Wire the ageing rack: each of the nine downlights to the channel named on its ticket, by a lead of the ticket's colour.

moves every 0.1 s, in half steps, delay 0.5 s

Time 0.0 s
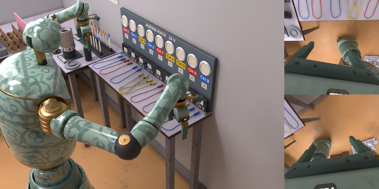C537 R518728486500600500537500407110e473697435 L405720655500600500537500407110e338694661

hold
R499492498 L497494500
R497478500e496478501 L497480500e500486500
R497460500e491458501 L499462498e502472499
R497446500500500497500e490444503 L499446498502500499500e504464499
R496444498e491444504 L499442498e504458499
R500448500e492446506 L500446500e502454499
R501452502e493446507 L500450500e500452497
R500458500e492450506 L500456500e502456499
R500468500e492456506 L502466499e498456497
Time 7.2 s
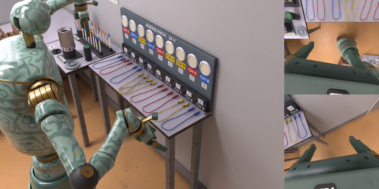C537 R503747495559576525539500408110e440707415 L404701661500600500539500408110e339676664

B530528522
B531528523
B532528523
B532528523
B531528522
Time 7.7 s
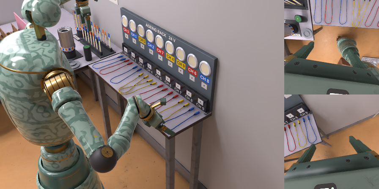C537 R511747517558577528544500410110e452707432 L403701677500600500544500410110e338676675

B530527521
B528525520
B525522518
B522520516
B520517514
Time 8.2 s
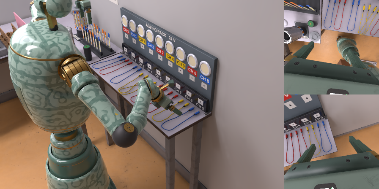C537 R521747553555577533552500414110e471707465 L399701702500600500552500415110e334676696

B516514511
B512510508
B507507505
B503503503
hold
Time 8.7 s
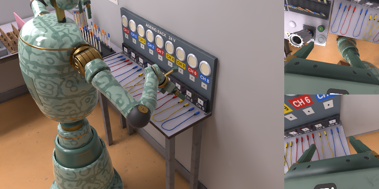C537 R526747576553577536557500418110e480707484 L395701718500600500557500418110e331676707

hold
hold
hold
hold
hold
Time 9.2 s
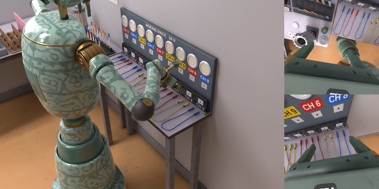C537 R527747585552577538559500419110e485707494 L394701725500600500559500419110e329676713

hold
E493502
E470509
E438519
E407528
E393532
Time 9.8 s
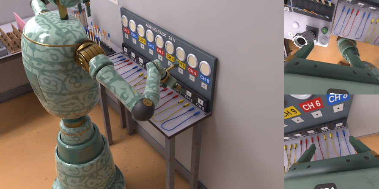C537 R527747585552577538559500419110e485707493 L394701724500600500559500419110e329676713

E399530
E426522
hold
hold
hold
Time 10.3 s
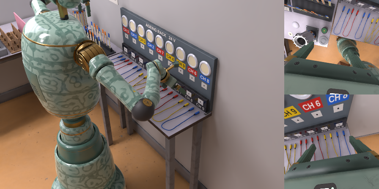C537 R527747585552577538559500419110e485707493 L394701724500600500559500419110e329676713

hold
hold
hold
R500500500500500500460 L501500498500500500460
R498504506500500500460 L510510497503500495460
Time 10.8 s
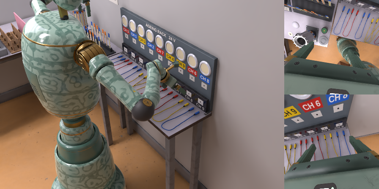C537 R527747585552577538559500419110e485707493 L394701724500600500559500419110e329676713

R496508512500498500460 L520520492506502492460
R494510515500498500460 L534536487507502490463
R493512520500498500460 L544548482508502489500
R494518525500500500488 L557560479509502487500
R492522531 L562568478509502487500
R490522535500498500500 L566572476509502487500
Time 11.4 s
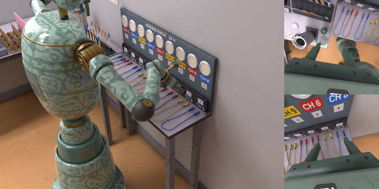C537 R527748586552577538559500419070e485708494 L395702724502600501559500419057e329676713

R489524536 L566572476509502487500
R488524538 L567570474509502484500
R487526540 L566570476509502484500
R487526540500498500500 L566572476508502486500
R488526541 L565572475509500487500
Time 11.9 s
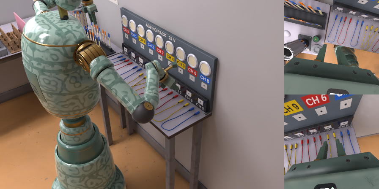C537 R525753593552577538560500420027e484718501 L410719719513599510557501418033e333683714

R489528539 L566572473509500487500
R489528539500498500500 L566572473509502487500
R488528538 L566572476508502486500
R489526539 L563574476509502484500
R488528541501498498500 L563574476510502485500
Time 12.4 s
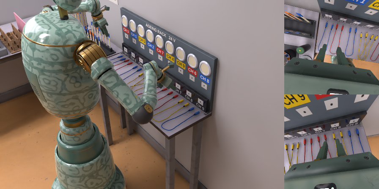C537 R522760604551577539561500421027e483727512 L428737713525595517556500417033e344696715

R489528539 L563574476509502487500
R491530537502498501500 L563574476509502487500
R492530536 L562574478509502487500
R492530536500498500500 L558572480509502487500
R493532534 L553570484508502486500
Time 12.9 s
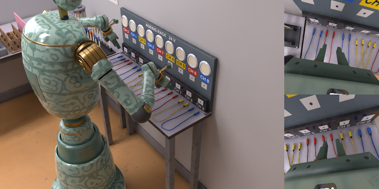C537 R520767613551577539561500421027e481733520 L443754707536591523554500416033e353710712

R499536529500498500500 L539560491509502484500
R503538520 L524546497508502486500
R505526511500498500500 L512530501508502489500
R504514505500496500500 L506516502506500492500
R502506501 L502506501503500495500
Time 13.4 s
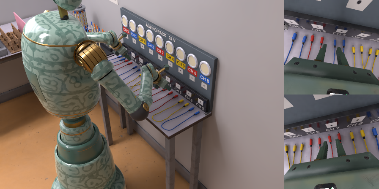C537 R518776624550577540563500422027e478739531 L461775702547583529553500415033e364727701

L500502500
hold
hold
R508512506 L508512503498500499500
R515524510 L515526506
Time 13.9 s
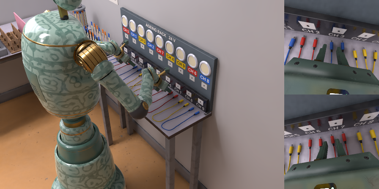C537 R519782627549577541564500423027e478740533 L465782702554577533552500414033e364731697

R516528512500500497500 L517530507
R511524508 L512526504
R505516503500500500500 L506518502
R502510501 L503510500
L500504500
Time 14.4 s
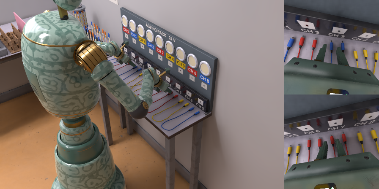C537 R520785628549577541564500424027e478740535 L466785703555577533552500414033e365732696

hold
hold
R498502499500500500473 L500502500500500500467
hold
hold
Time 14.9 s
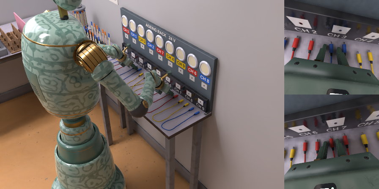C537 R522789629550577541564499423027e477740537 L468789703555577533552499414033e367733695

hold
R500500500 L497500500
R498492499e507496497 L496492499
R495482497500502500500e506496495 L494478498500498500500
R491466496500504500500 L491456496500496500500
R488456496 L483442496500496500500e487482518
R480454503500502500500 L473444507500496500500
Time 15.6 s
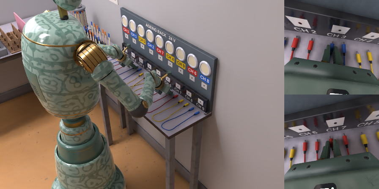C537 R522789629550576541564499423011e477740537 L468789703556576533551499414011e367733695

R470458511500502500500 L462456519
R458466524500504500500 L454476534500498500500
R451478534 L450494543500496500500
R451492544 L455506549
R458504549500502500500 L464510551500498500500
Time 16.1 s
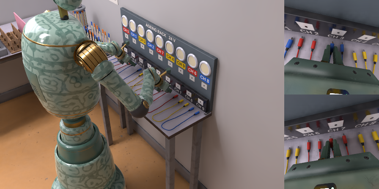C537 R520781628550577540563499422011e478740536 L465780702555577534553499415011e364730698

R483510544500504500500 L488512545500498500500
R508510537e504496540 L511510537500496500500
R517508524500504500500e511492525 L520506524500496500500
R515504510e507494515 L514502512
R506500502 L505500503500498500500
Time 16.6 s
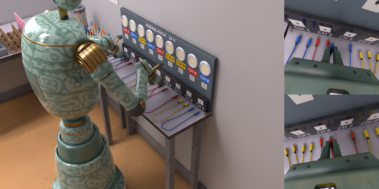C537 R509776636551577539561499421011e472744545 L454776712554577535556499417011e353724703

R502496501
hold
hold
hold
hold
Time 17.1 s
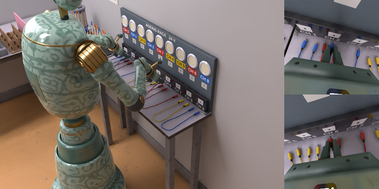C537 R511778643552577537559499419011e473743552 L456778720553577536558499418011e355724703

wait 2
R508500503500502500500 L507496505
R516498509 L513496509501500498500
R518498513 L516496512
R515498510501500498500 L516498509
R515498510 L515498510
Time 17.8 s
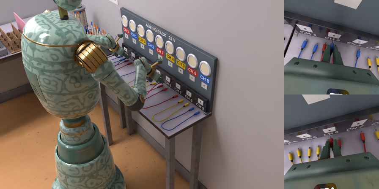C537 R511778644552577537559499419011e473743552 L456779720553577537558499419011e356724703

R515498510 L513498509
R515500510 L513498509
R515498510 L516500512
R518498513 L521500515
R521498515 L522500518
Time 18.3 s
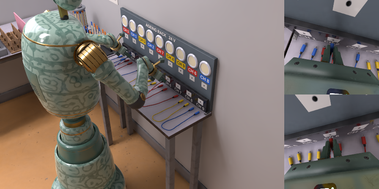C537 R515778646553576537558499418011e474742555 L459778722553576537558499419011e359725703

R521500515 L520500517
hold
R507498505 L507500507
R500498500 L502500501
R498498499 L500500500
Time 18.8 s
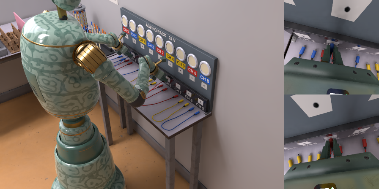C537 R516778648552577536558499418011e475741557 L461778723552577536558499419011e362725703

L502500501501500498500
hold
hold
L500500500500500500500
hold
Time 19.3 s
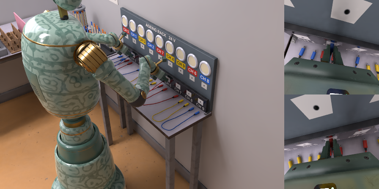C537 R517778648553576537558499419011e475741557 L461778724553577537558499418011e361725703

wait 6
L498498499500500500517
hold
hold
L495494497
L487484491
L480472473
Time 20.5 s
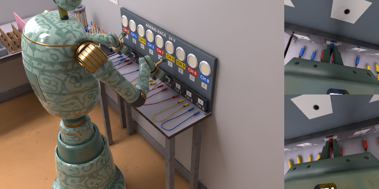C537 R517778648553576537558499419011e475741556 L461778724553577537558499418017e361725703

L479462453
L482458443
L481456440
L475454445
L465452453
